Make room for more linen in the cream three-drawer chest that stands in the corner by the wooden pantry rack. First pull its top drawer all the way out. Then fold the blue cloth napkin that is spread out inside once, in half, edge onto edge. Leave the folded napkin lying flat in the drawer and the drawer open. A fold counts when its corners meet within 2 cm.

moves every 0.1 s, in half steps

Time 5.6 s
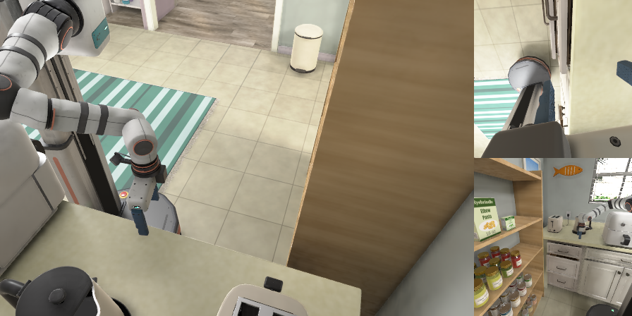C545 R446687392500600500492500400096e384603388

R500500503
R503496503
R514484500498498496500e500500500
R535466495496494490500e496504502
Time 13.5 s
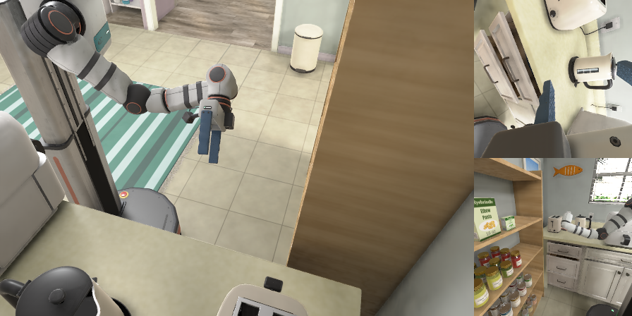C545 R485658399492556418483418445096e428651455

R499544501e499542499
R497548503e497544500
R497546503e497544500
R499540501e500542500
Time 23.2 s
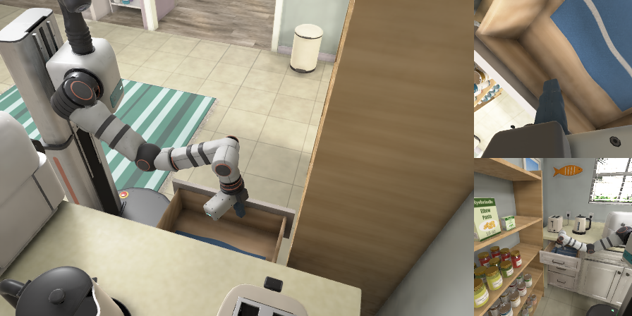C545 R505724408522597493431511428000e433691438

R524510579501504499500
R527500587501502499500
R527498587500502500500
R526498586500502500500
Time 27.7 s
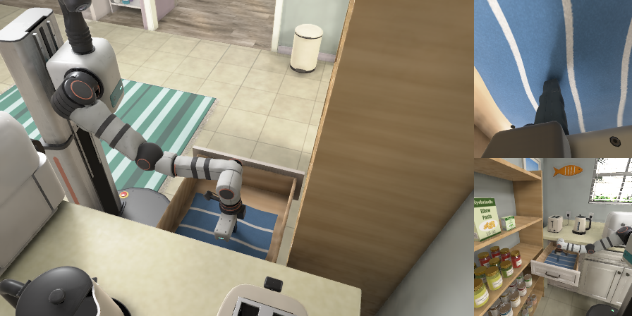C545 R499746408507600499471501404000e434690437

hold
hold
R497502503
hold
hold
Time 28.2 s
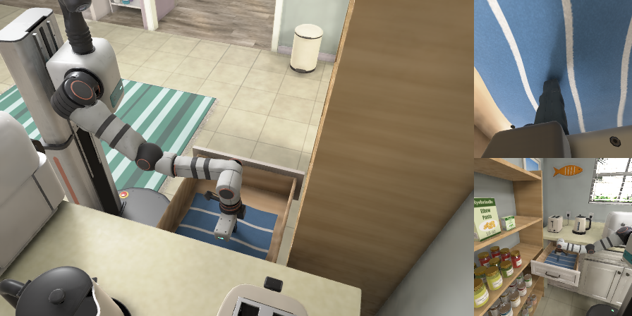C545 R499746408507600499471501404000e433691438

R502502513
R508502530
R514502544
R515502548
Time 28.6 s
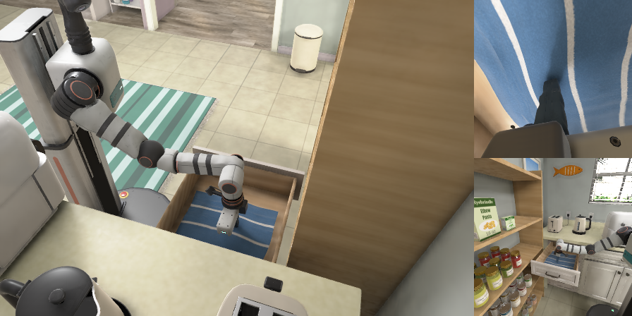C545 R501746415507600499471501404000e434691441

R515504548
R515504548
R515504548
R515504548
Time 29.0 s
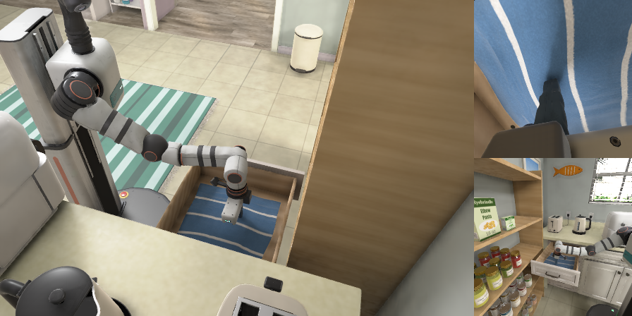C545 R504746424507600499471501404000e436690446

R512504539
hold
hold
hold
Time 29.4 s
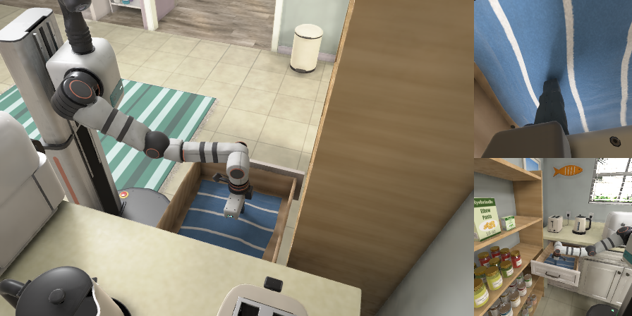C545 R505746427507600499471501404000e437689449

R496484499499502501510
R490470493497502503520
R477468469497502503500
R461476443496502504521
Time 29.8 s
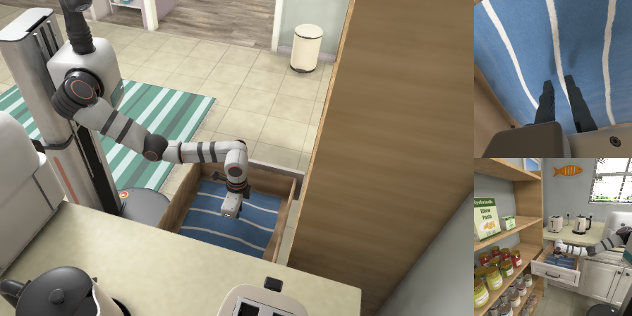C545 R502740422505600497470498405025e436690447

R452486426497500506500
R450494419499500507515
R450498422497500509500
R456496430496500507506
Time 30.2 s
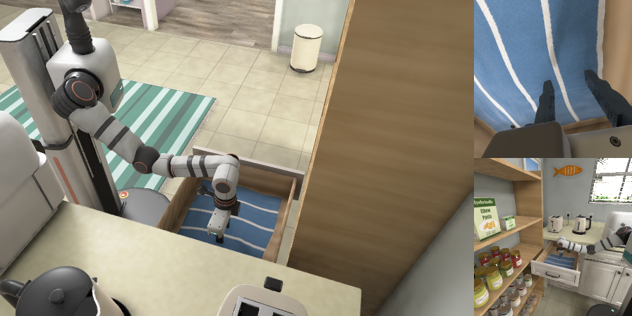C545 R491739404499600495470495405055e431693437

R466496448
R477498467499500501500
R487498482
R496498496499500501500
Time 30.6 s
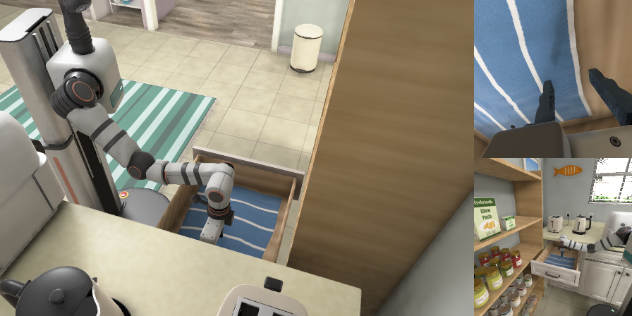C545 R487739397498600494470494405056e428693431

hold
hold
R497510500504500498500
R497522497507500498500
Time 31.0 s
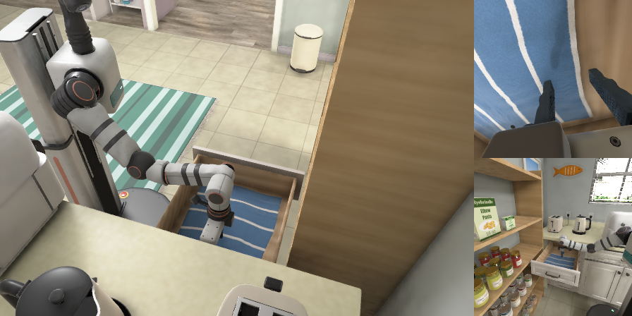C545 R487741397498600496470496405056e428693431

R496524496507502498500
R496520499507502496500
R496516499506500497500
R499508499504500498500
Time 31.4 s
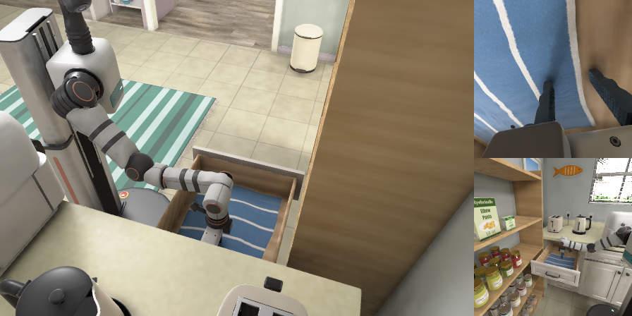C545 R487745396500600501470501405056e428693429

R500502500503500497500
hold
R497498503500500500500
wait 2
R499502501
